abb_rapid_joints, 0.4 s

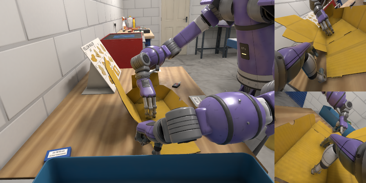R joints 67 23 -58 81 75 -65 -51, 477 9 816, 1 2 -100, 0 100 2, 91, tips 16 -5 124, 21 98 125, 2 103 126, -13 99 122. L joints 53 36 -21 65 88 -70 -82, 545 245 812, 15 -18 -97, -31 92 -22, 29, tips 16 -17 107, 16 -78 107, 6 -44 75, -10 -40 67. Torso joints 456. Base. Camera 650 695 1210, -16 -90 -39, -98 19 -4
T_ROB_R: MoveAbsJ [67.1,22.7,-57.9,81.2,75.5,-65.2,-50.8], vmax, fine, tool0;
T_ROB_R: g_MoveTo 90.7;
T_ROB_R: Set_thumb [16.1,-5.3,124.4];
T_ROB_R: Set_index [20.9,98.2,125.4];
T_ROB_R: Set_middle [2.2,102.6,125.5];
T_ROB_R: Set_ring [-12.6,99.3,121.8];
T_ROB_L: MoveAbsJ [53.3,35.6,-20.7,64.5,88.1,-70.3,-81.6], vmax, fine, tool0;
T_ROB_L: g_MoveTo 29.4;
T_ROB_L: Set_thumb [15.9,-16.6,106.7];
T_ROB_L: Set_index [15.9,-78.2,107.0];
T_ROB_L: Set_middle [6.2,-43.9,74.5];
T_ROB_L: Set_ring [-10.0,-40.4,66.5];
Set_torso [456.1];
Set_base [0.0,0.0,0.0];

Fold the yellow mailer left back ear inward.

T_ROB_R: MoveAbsJ [66.7,21.9,-58.7,78.7,74.9,-64.9,-51.9], vmax, fine, tool0;
T_ROB_R: g_MoveTo 57.4;
T_ROB_R: Set_thumb [15.6,21.7,125.8];
T_ROB_R: Set_index [20.9,83.7,127.6];
T_ROB_R: Set_middle [3.8,94.6,126.2];
T_ROB_R: Set_ring [-12.7,99.4,121.9];
T_ROB_L: MoveAbsJ [34.1,41.4,-17.3,91.2,85.0,-55.6,-74.3], vmax, fine, tool0;
T_ROB_L: g_MoveTo 29.0;
T_ROB_L: Set_thumb [15.8,-16.4,106.7];
T_ROB_L: Set_index [16.3,-77.8,107.1];
T_ROB_L: Set_middle [6.5,-43.9,74.1];
T_ROB_L: Set_ring [-10.0,-40.4,66.6];
Set_torso [455.2];
Set_base [-0.1,0.0,0.0];
